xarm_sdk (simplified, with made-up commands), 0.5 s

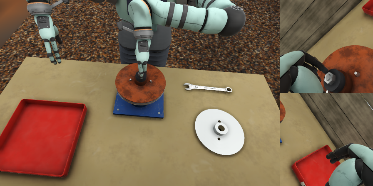R 493 -290 251, 0 0 -100, 96 26 0, 81, tips 13 -10 103, 18 89 104, 3 90 105. L 498 -1 189, 0 0 -100, -98 -19 0, 33, tips 12 -8 105, 13 -70 105, 5 -36 62. Base. Camera 905 14 638, -56 -2 -83, -7 100 3
right.set_servo_cartesian([492.8, -290.3, 251.4, -179.9, -0.1, 105.3])
right.set_gripper_position(850)
right.move_thumb(12.7, -10.4, 103.3)
right.move_index(17.8, 89.0, 104.3)
right.move_middle(3.4, 89.6, 105.3)
left.set_servo_cartesian([498.1, -1.2, 188.9, -180.0, 0.2, -78.8])
left.set_gripper_position(350)
left.move_thumb(12.4, -7.5, 104.6)
left.move_index(12.8, -70.5, 105.2)
left.move_middle(5.4, -36.1, 61.9)
base.move(0.0, 0.0, 0.0)

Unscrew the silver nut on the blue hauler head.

right.set_servo_cartesian([492.9, -289.8, 251.4, -179.9, -0.1, 105.3])
right.move_thumb(12.6, -10.3, 103.3)
left.set_servo_cartesian([505.3, -0.3, 195.7, -180.1, -0.2, -117.2])
left.set_gripper_position(201)
left.move_thumb(12.4, -18.0, 104.7)
left.move_index(12.8, -60.1, 105.2)
left.move_middle(5.4, -36.1, 62.0)
base.move(0.0, 0.1, 0.0)
